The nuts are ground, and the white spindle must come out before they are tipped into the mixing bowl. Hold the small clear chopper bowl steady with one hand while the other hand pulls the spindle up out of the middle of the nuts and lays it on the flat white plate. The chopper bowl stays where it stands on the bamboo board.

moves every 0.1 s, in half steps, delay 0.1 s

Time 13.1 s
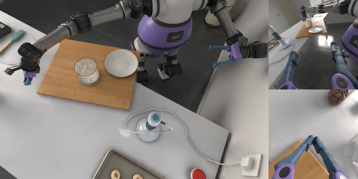C565 R368697344454586476454500589000e435666424 L609669376404529501501499600100e681703435

R500544500
R500550500
R503544500
R507534499
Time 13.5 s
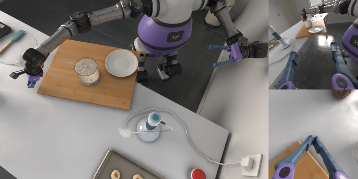C565 R368707344454586476454500589000e434667426 L609669376404529501501499600100e681703435

R517518495
R527506491500498500500
R537502485501494499500
R545502478501492499500
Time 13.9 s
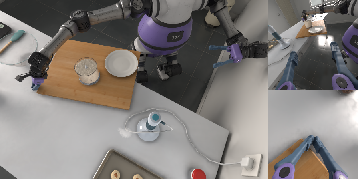C565 R372710343454586476453500588000e433666428 L609669376404529501501499600100e681703435

R555502468501490499500
R551502467500490500500
R550502465499490499500
R550502465500490497500
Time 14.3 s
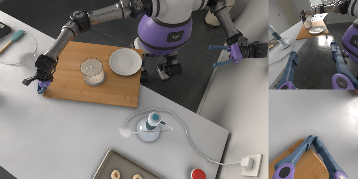C565 R383710337456586473447500585000e434667427 L609669376404529501501499600100e681703435

R550502462501490499500
R548502461500490500500
R545502461500490500500
R545502461500490500500e511506476
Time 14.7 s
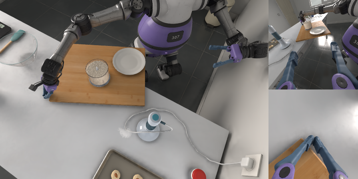C565 R392710329458586470442499581000e436669423 L609669376404529501501499600100e681703435

R546502458499490499500
R546502458499490499500
R544502459500490500500
R541502462500492500500
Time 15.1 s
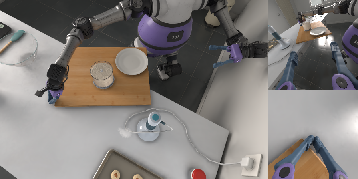C565 R400710322460586467436500577000e438671418 L609669376404529501501499600100e681703435

R538502465500492500500
R537502469500492500500
R534502472500494500500
R528502474500494500500
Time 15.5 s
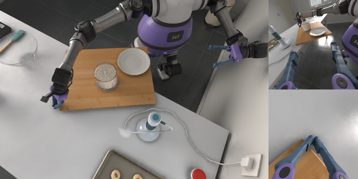C565 R407710316461586466433500574000e441672413 L609669376404529501501499600100e681703435

R518502484
hold
hold
R518504487500496497500
R531502477500494497500
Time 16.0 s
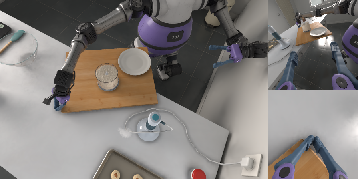C565 R409710314462586465432500573000e443673411 L609669376404529501501499600100e681703435

R542504469500492500500
R547502465500492500500
R550502465500490500500
R550504465500490500500
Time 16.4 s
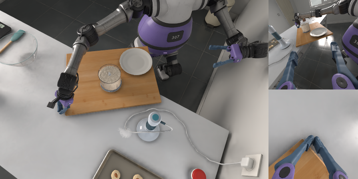C565 R415710309464586463429500570000e445673408 L609669376404529501501499600100e681703435

R549504468500492500500
R549504468500492500500
R549504468500490500500
R551502470500490500500
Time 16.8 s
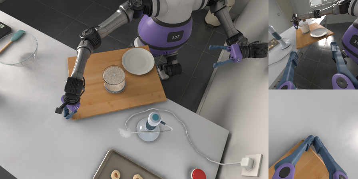C565 R425710303466586461425500566000e449674403 L609669376404529501501499600100e681703435

R548502472500492500500
R542502475500494500500
R536502480500494500500
R530502483500494500500
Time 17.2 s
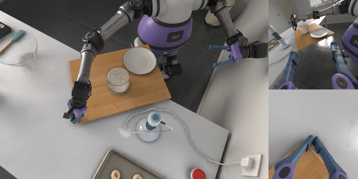C565 R434710297469586459421500561000e454675398 L609669376404529501501499600100e681703435

R520502490
hold
hold
R499488496
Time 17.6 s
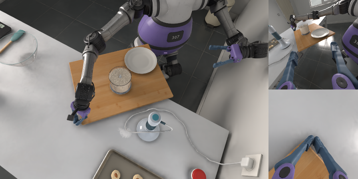C565 R437710295469586458420500560000e455675398 L609669376404529501501499600100e681703435

R493470493
R487450495500496500500
R490438501500492500510
R505438517499482501506
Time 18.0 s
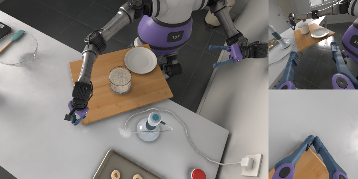C565 R436704294470586458419500558000e456673396 L609669376404529501501499600100e681703435

R526444531496472501507
R535452541496468501500
R542458543496464501506 L497500500
R543462544497464500500 L485500498500498500500
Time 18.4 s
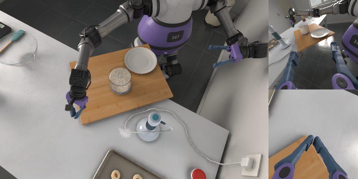C565 R441690302479584450408501539006e446670406 L609669376404529501501499600100e681703435

R543462544497464500504 L468500497499494501491
R543462544497464500500 L445500496498490504500
R545462546496464498500 L425500493500486506484
R543466544496464498500 L408500492498484504500
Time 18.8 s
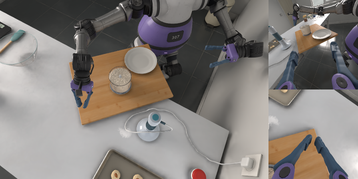C565 R451682312493582443401500513010e439667416 L600669375404527496495500600084e677705434

R542468543497464500503 L400500492498482504492
R541472541497462500500 L397500492498482507500
R539478543497462500500 L397500492498482507492e450516484
R536482543499464499500 L397500492498480507500e446514482
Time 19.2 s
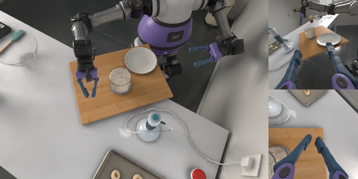C565 R459675320507581441401500489013e436665422 L581669374404524485484500599076e670707431

R534486542497464497504 L397500492498480507493e444508481
R534490542497464497500 L397500492498482507500e439506480
R532492541499464499500 L396498490497482506494e431504482
R531496539499464499500 L397502486498482504500e424502483
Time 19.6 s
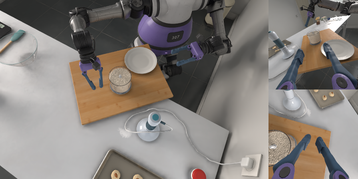C565 R467672330523579443407500462017e433663430 L558669372406519471471500596061e657709427

R529500541500464497504 L400504483498484504497
R529500541500464497500 L409506481498488504500
R529498541499464499500 L417506478500490503500
R529498541499464499500 L425508474500492503500
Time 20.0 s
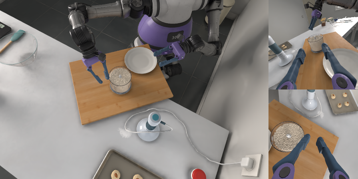C565 R474671339539578451421500438021e431660436 L536669368409515461461501592052e640709423

R529500541499462499504 L426510473e447478489
R528500539499464499500 L432512470500496500500e467458479
R528500539499466499500 L438512471e478448474
R523500533500472497500 L454508477e485452478
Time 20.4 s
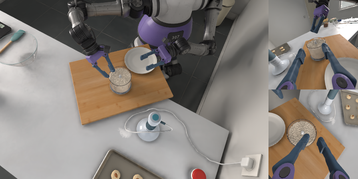C565 R480671348551577463442500419025e430659439 L519671363410514458457500590052e629703420

R515500522500480497500 L471506483e494462484
R508498512500490500500 L488504490e498480491
R503500503500496500500 Le500494497
R500500500
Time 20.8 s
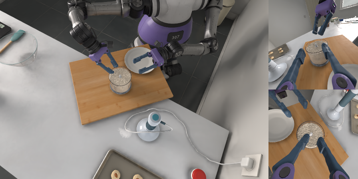C565 R484671353557577471455500411025e430659440 L512672359411514457457500590052e627695417

hold
R501502499 L499502499
R510510496 L486506494
R520520495 L471510492e482482495
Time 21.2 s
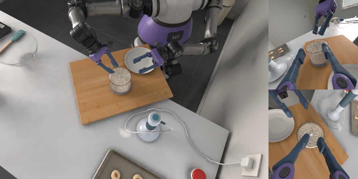C565 R484671353558576471456500410025e430659440 L511672359411514457457500590052e627695417

R529530493 L457514488e473468492
R534536490 L451518485e462472497
R527534491 L462518489e469484502
R517530495 L480520494e484492501
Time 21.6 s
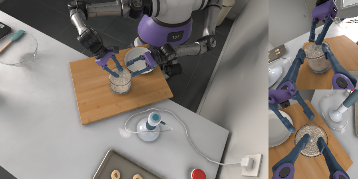C565 R491678351558577471456500410025e430659438 L502676356411514457457500590052e620690416

R513526496 L493520498e496500501
R509524498 L499518501
R506524497 L500512500
R506520497
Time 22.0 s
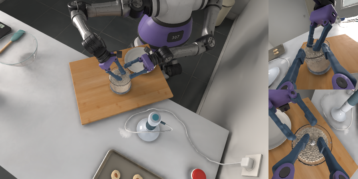C565 R493684350558577471456500410025e430659438 L500679355411513457457500590052e618689416

R503512497 L501508499501500499497
hold
hold
R500502500501500501475 L500506500501500499508
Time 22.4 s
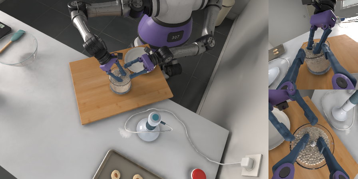C565 R494686350558576471456500410025e430659438 L500679355411513457457500590049e618689416

hold
hold
hold
hold
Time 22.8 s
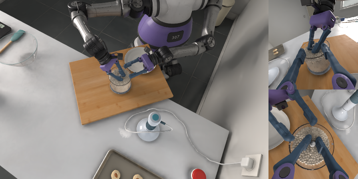C565 R494687350557577471456500410012e430660438 L500679356411513457457500590049e618689416

R499498501
hold
hold
hold
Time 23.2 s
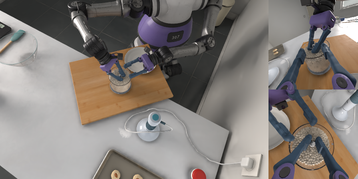C565 R494687350557577472456500410012e430660437 L500679356410513457457500590049e618689416

hold
hold
hold
hold
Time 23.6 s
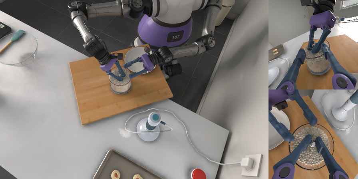C565 R494687350557577472456500410012e430660437 L500679356410513457457500590049e618689416

hold
hold
L502510496
L502512496
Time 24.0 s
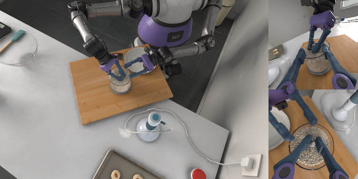C565 R494687350557577472456500410012e430660438 L500679356410513458457500590049e618689416

R500496503500492500500
R500494503500480500500
R500492503499474499500
R500490503499470499500
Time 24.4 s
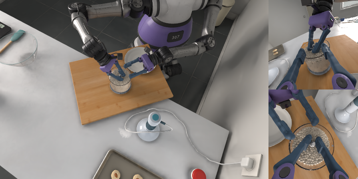C565 R494687350560577479467500406012e431661435 L500679356410513458457500590049e618689416

R500490503500468500500
R500490503500468500500
R500490503499472499500
R499490501499480499500 L501512499500500497500
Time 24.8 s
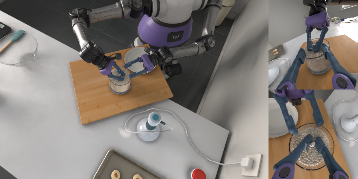C565 R494686351563577492488500401011e433664429 L500679356410513457457500590049e618690416

R500492500500502500500
R499498499501524501500
R497504497501534501500
R497502497500536500500
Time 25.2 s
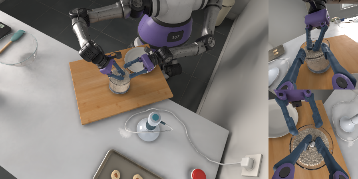C565 R494685351562577486478500402011e432663431 L500679356410512458457500590049e618689416

R497500497500536500500
R499498499501532499500
R499498499501520499500
R499498499503510500500
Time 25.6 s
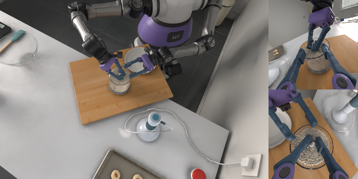C565 R494684350558577472458499409011e431660437 L500679356410512458457500591049e618689416

hold
hold
hold
hold
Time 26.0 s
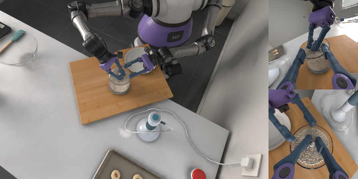C565 R494684350557577471456500410011e430660437 L500679356410512458457500591049e618689416

hold
hold
hold
hold
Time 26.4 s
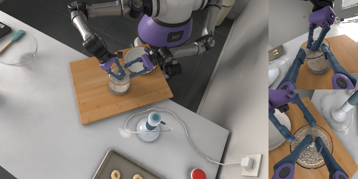C565 R494684350557577472456500410011e430660437 L500679356410512458457500590049e618689416

hold
hold
hold
hold
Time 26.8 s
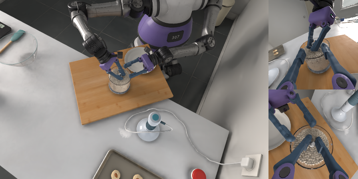C565 R494684350557577472456500410011e430660437 L500679356410512458457500590049e618689416

hold
hold
hold
hold
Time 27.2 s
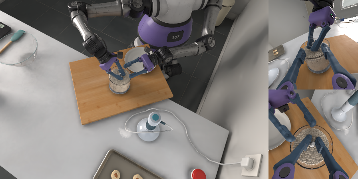C565 R494684350557577472456500410011e430660437 L500679356410512458457500590049e618689416

hold
R500500500
hold
hold
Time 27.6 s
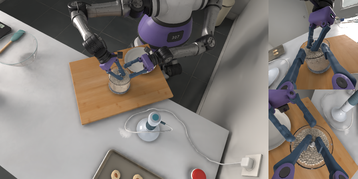C565 R494684350557577472456500410011e430660437 L500679356410512458457500590049e618689416

hold
hold
hold
hold
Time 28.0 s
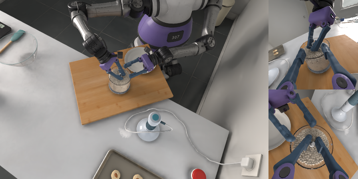C565 R494684350557577472456500410011e430660437 L500679356410512458457500590049e618689416

hold
hold
hold
hold
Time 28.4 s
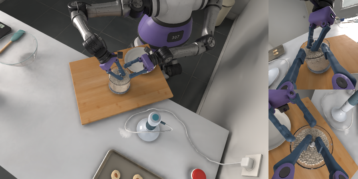C565 R494684350557577472456500410011e431660437 L500679356410512458457500590049e618689416

hold
hold
hold
hold
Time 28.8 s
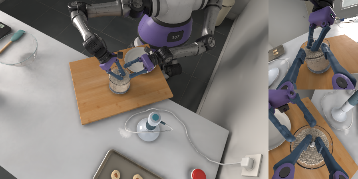C565 R494684350557577472456500410011e431660437 L500679356410512458457500590049e618689416

hold
hold
hold
hold
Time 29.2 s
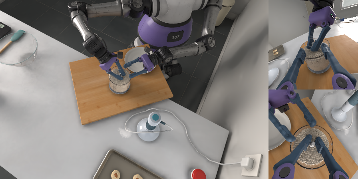C565 R494684350557577472456500410011e430660437 L500679356410512458457500590049e618689416

hold
hold
hold
hold
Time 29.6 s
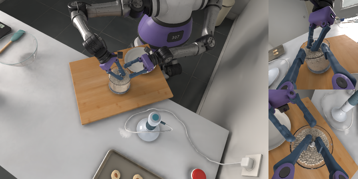C565 R494684350557577472456500410011e431660437 L500679356410512458457500590049e618689416

hold
hold
hold
hold
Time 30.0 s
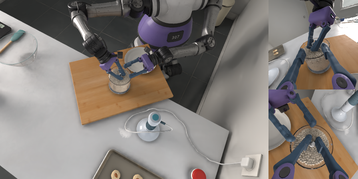C565 R494684350557577472456500410011e431660437 L500679356410512458457500590049e618689416

hold
R497500497 L500512494
R494500497 L499512493e502488496
R493498495 L496512493e503476492
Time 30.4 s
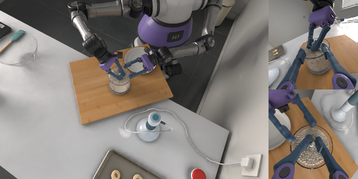C565 R494684350557577472456500410011e431660437 L499679355410512458457500590049e618689416

R493496495 L498512491e503474492
R495494494 L499512493e503474492
R496494496 L500512492e505476493
R496498496 Le502486496
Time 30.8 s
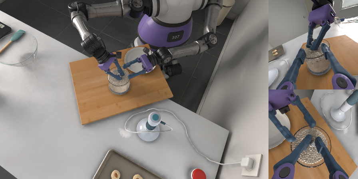C565 R493683349557577472456500410011e431660436 L498679355410512458458500591049e619684414

hold
L500512494
hold
hold
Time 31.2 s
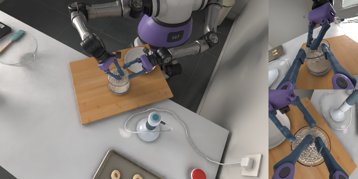C565 R492683349557577472456500410011e431660436 L498679355410513458458500591049e619682414

hold
hold
hold
hold
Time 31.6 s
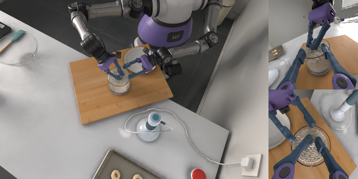C565 R492683349557577472456500410011e431660436 L498679355410513458458500591049e619682414

hold
hold
hold
hold
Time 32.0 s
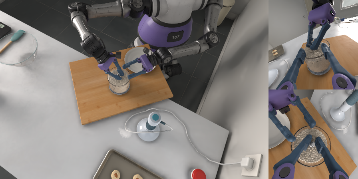C565 R492683349557577472456500410011e431660436 L498679355410513458458500591049e619682414

hold
hold
R499496499
R499492499
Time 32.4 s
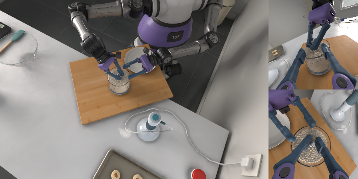C565 R492683349557577472456500410011e431660436 L498679355410513458458500591049e619682414

R499486499
R499480499
R497472497
R494464497
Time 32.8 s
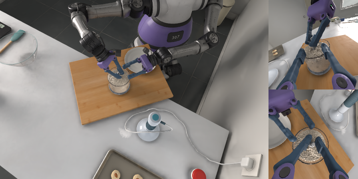C565 R492678349557577472456500410011e431661435 L498679355410513458458500591049e619682414

R493458495
R496452496
R497450497
R499450499
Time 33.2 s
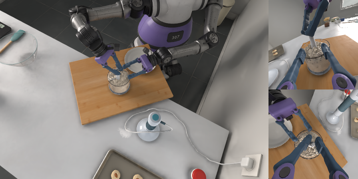C565 R491667349557577472456500410011e433663429 L498679355410513458458500591049e619682414

R499454499e511502474
R500460497e511498476
R500470497
R500482497
